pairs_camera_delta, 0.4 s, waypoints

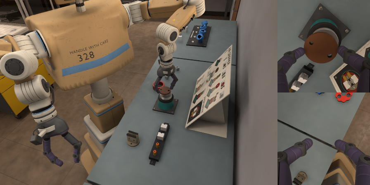R -217 206 599, 28 91 30, -95 24 18, 39, tips 0 -28 146, 0 28 147. L 143 -20 1033, 8 76 64, 94 -27 20, 58, tips 0 32 146, 0 -42 147. Base. Camera 780, -7 -76 -64

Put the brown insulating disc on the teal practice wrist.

R: position x=+0 y=+0 z=+0 grip=+1 index index_x=+0 index_y=+0 index_z=+0 | L: position x=+1 y=-1 z=+1 rotation rx=+0.0 ry=+0.0 rz=+0.1 grip=-15 thumb thumb_x=+0 thumb_y=-7 thumb_z=-1 index index_x=+0 index_y=+12 index_z=-1
